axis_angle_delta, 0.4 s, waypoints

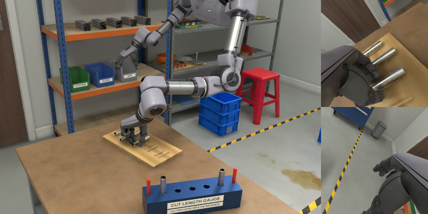R 323 -453 63, 0 0 -100, 100 0 0, 96, tips 15 -12 123, 26 105 124, 5 106 125, -16 106 122, -40 102 103. L 499 321 27, -1 0 -100, -44 90 0, 26, tips 15 -26 125, 22 -67 125, 5 -67 126, -11 -40 66, -27 -38 60. Base. Camera 789 1317 631, -33 -85 -41, -94 35 2

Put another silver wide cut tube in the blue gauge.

right position: 0.0 0.0 0.0
left position: 0.0 0.0 -0.1; gripper: 1.5; thumb: 0.0 -0.6 0.0; index: -0.1 0.6 0.0; middle: 0.0 0.5 0.0; ring: 0.0 0.0 0.0; little: 0.0 0.0 0.0
base: 0.0 0.0 0.0
